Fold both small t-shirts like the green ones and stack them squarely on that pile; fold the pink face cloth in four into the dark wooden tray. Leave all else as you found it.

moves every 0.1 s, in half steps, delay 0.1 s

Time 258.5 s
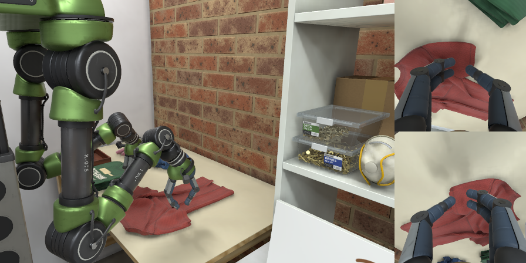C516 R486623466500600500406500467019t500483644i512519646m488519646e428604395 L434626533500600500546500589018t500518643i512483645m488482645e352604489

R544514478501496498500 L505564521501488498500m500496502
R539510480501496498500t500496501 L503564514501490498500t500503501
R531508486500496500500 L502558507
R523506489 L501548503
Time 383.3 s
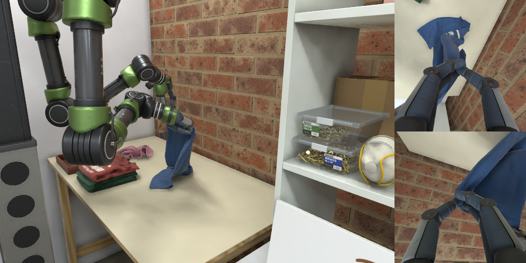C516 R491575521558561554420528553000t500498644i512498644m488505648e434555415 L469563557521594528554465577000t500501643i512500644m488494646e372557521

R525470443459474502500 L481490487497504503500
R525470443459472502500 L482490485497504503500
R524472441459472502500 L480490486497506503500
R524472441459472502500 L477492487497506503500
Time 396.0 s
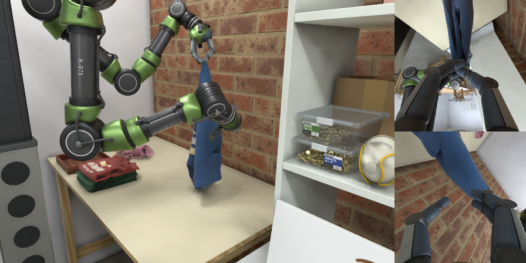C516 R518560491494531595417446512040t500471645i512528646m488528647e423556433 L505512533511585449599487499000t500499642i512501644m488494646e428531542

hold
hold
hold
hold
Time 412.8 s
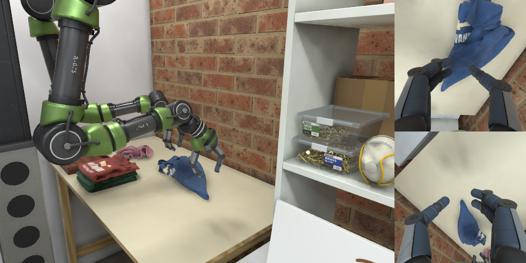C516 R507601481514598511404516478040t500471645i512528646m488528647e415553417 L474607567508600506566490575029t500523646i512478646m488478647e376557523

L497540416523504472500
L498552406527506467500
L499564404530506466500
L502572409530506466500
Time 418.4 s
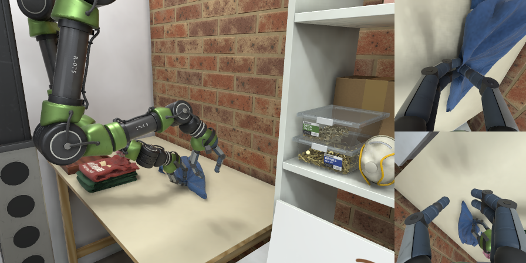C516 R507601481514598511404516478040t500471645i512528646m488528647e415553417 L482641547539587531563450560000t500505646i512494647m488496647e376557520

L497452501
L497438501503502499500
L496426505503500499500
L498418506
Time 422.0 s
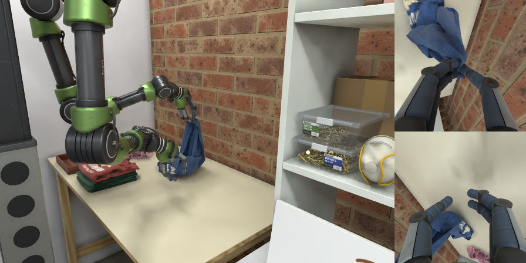C516 R478622523533591526415541465027t500477646i512522646m488521646e434556419 L493579578536588529557454568000t500505646i512494647m488496647e382556525

hold
hold
hold
hold
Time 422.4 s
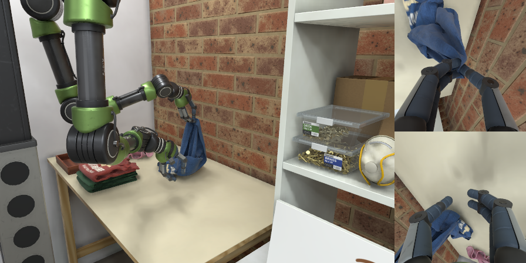C516 R478622523533591526416541465027t500477646i512522646m488521646e434556420 L493578579536588530557454568000t500505646i512494647m488496647e382556525

hold
R500500500
hold
hold
hold
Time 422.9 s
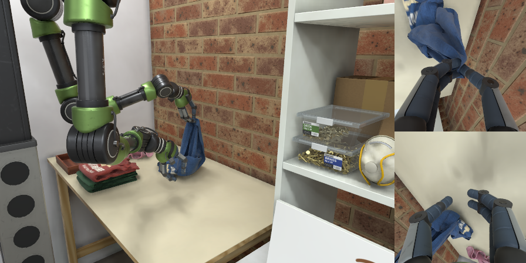C516 R478622523533591526415541465027t500477646i512522646m488521646e434556420 L493578579536588530557454568000t500505646i512494647m488496647e382556525

hold
hold
hold
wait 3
R503500514503504503500t500499499i500501500m500502500 L497508503
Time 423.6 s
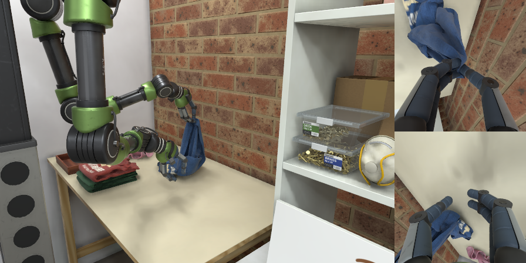C516 R478622523533591526415541465027t500477646i512522646m488521646e434556420 L493578579536588530557454568000t500505646i512494647m488496647e382556525

R509502529506508507500 L497518509
R513502545509514510500t500499500 L496530518498500499500
R517504553511516510500i500501500 L497536526
R517506559512516513500 L495538537
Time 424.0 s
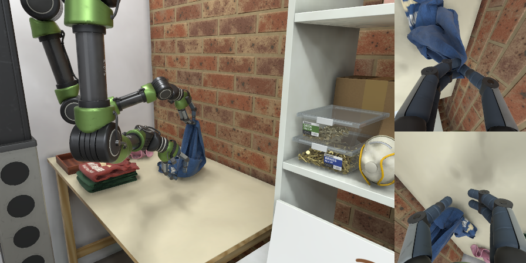C516 R480623528531591527412538471030t500476645i512522646m488523646e434556424 L493582581536588529557454568000t500505646i512494647m488496647e382556525

R516508561512516515500 L494538545501498498500
R516510561511516517500 L493536553
R515510557509516516500 L492536561499498497500
R513512552507512515500 L493530566499498497500
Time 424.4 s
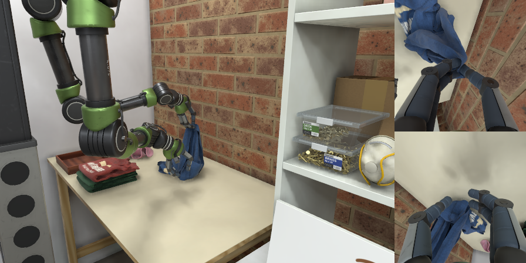C516 R482625539526592531407532481030t500476646i512523646m488523646e436557435 L492588588537588529557454568000t500505646i512494647m488496647e382556527

R511510545505510515500 L493524566499496497500
R508510537504508512500 L494518562
R507508528502506511500 L493514555500496500500
L495508537
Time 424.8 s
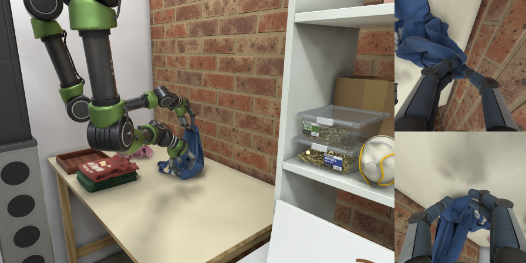C516 R484627546520593532404525488030t500476646i512523646m488523646e438556444 L492593599537588529555454570000t500505646i512494647m488496647e384555529

R502502507
L498500506
hold
hold
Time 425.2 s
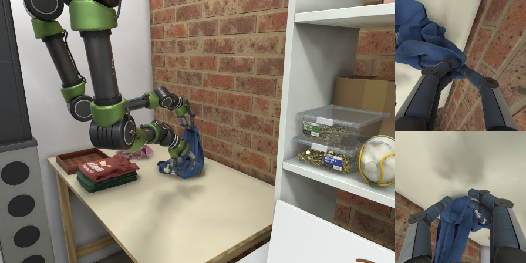C516 R485627548518593532403523489030t500476646i512523646m488523646e438556447 L491594603537588529554454570000t500505646i512494647m488496647e386554531

hold
hold
L499498497
L500498496
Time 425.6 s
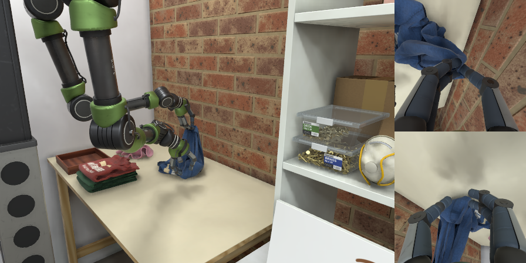C516 R485627548518593532403523489030t500476646i512523646m488523646e439556447 L491594603537588529554454570000t500505646i512494647m488496647e386554531

hold
hold
hold
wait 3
R497494490505502498500t500497500i500504500m500503500 L498480495
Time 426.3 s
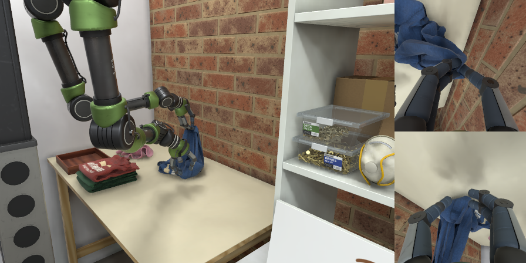C516 R485627548518593532403523489030t500476646i512523646m488523646e439556447 L491594603537588529554454570000t500505646i512494647m488496647e386554531

R495490483510504495500t500495500i500505500m500505500 L495462492
R494486476515506493500 L494446487
R494482475520506492500 L493438485
R494480470522508493500 L493432485
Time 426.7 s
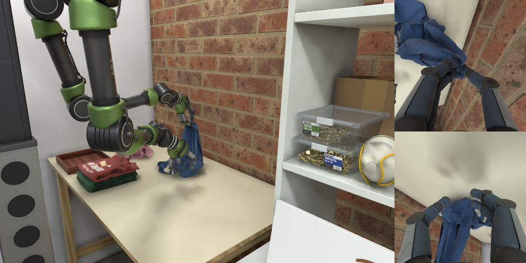C516 R484626545521591537404526492039t500471646i512527646m488527646e438557443 L491588601537588529554454570000t500505646i512494647m488496647e385555531

R495478468524508494500 L492426482
R495476468525508494500 L492418480
R493474466527510495500 L491412478
R494468464531510497500 L491406473
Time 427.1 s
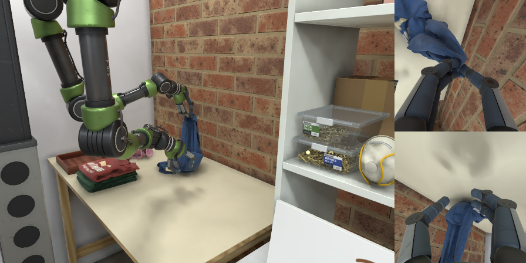C516 R484623541526585546404529499040t500471646i512528646m488528646e436557434 L490578599537588529554454570000t500505646i512494647m488496647e385555530

R495464462534512500500 L490400471
R496460460538512506500 L489396466
R496456460541512509500 L490392464
R496452460544512514500 L491390460501500498500
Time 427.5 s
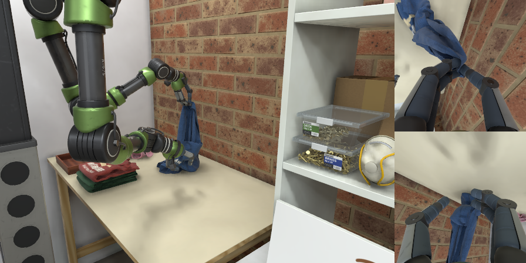C516 R483616535529574561405527512040t500471646i512528646m488528646e434556423 L488560594537588529554454570000t500505646i512494647m488496647e387554530

R497450463545512517500 L490390458
R495452466542512518500 L491394456501500498500
R496454471541510517500 L491396456
R494458476537508516500 L492402459501500498500
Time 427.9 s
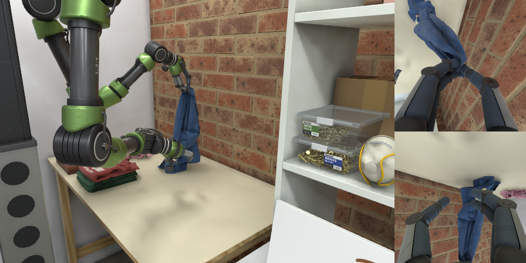C516 R482608530528560575404514524040t500471646i512528646m488528646e430554412 L487542588538588530554453570000t500505646i512494647m488496647e392553531

R494464481534506512500 L493408461
R493470485530506511500 L494416464
R494472487526506510500 L496422464501500498500
R493476489524504509500 L497428467
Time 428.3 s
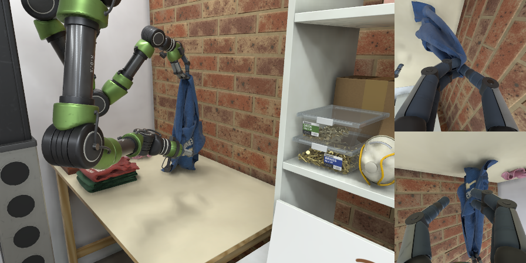C516 R482602527527547584404502529040t500471646i512528646m488528646e428552406 L486528581538587530554452570000t500505646i512494647m488496647e399551532

R495478492523504506500 L497434469
R495482492519502505500 L498438471
R496484494518502504500 L497446473
R497488497 L499462480
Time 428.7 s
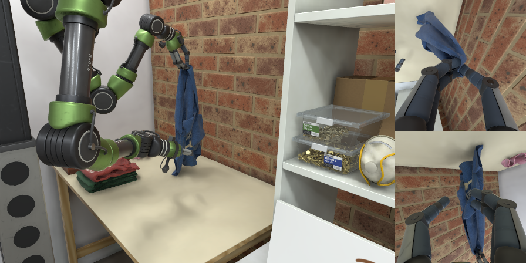C516 R481599526527538588405495531040t500471646i512528646m488528646e427551403 L486518577539587531553452570000t500505646i512494647m488496647e406547533

L498480489503500499500
hold
hold
R496498499 L496498500500500500500
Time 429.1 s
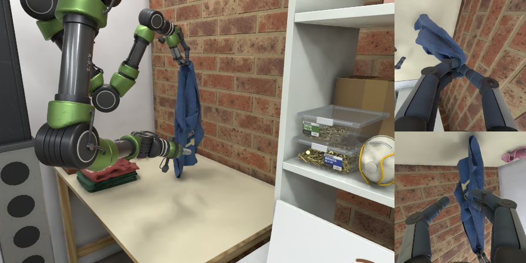C516 R481598525527534590405492531040t500471646i512528646m488528646e426551402 L487514575539586531553451569000t500505646i512494647m488496647e409546532

hold
hold
L498498499
hold
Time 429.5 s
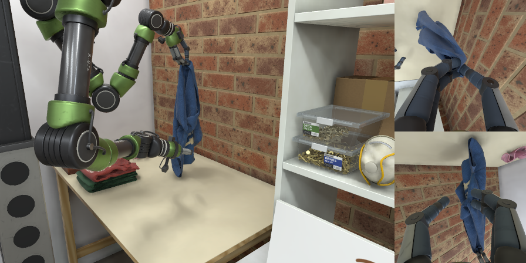C516 R481598525527534590405492531040t500471646i512528646m488528646e426551402 L486514575539587531553451569000t500505646i512494647m488496647e409546532

hold
hold
hold
hold
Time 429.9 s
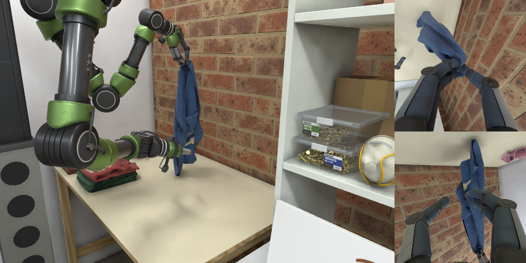C516 R481598525527534590405492531040t500471646i512528646m488528646e426551402 L487514575539587531553451569000t500505646i512494647m488496647e410546532

hold
hold
hold
hold
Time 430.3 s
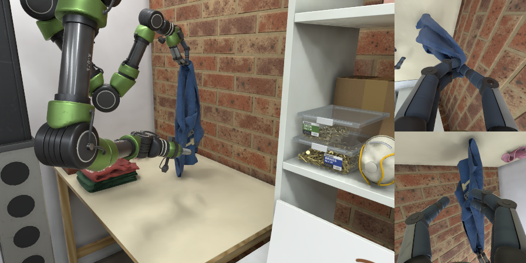C516 R481598525527534590405492531040t500471646i512528646m488528646e426551402 L487514575539587531553451569000t500505646i512494647m488496647e410546532

hold
hold
hold
hold
